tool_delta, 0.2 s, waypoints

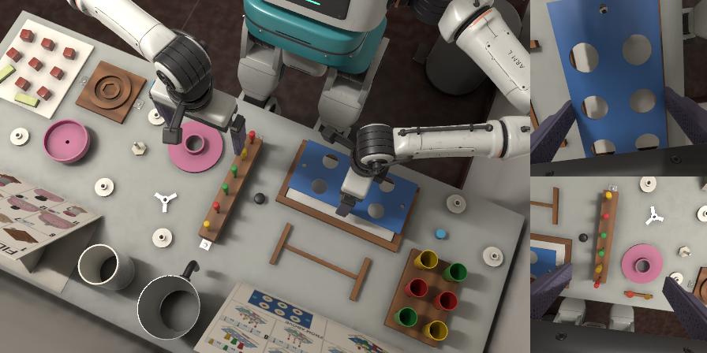R -119 906 359, 0 100 0, -92 0 40, 128. L 183 1107 315, 0 100 0, 41 0 91, 119. Base. Camera 1185, -1 96 29, 100 1 0

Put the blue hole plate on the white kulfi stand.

R500500500 L500500501500500500490 B500500500
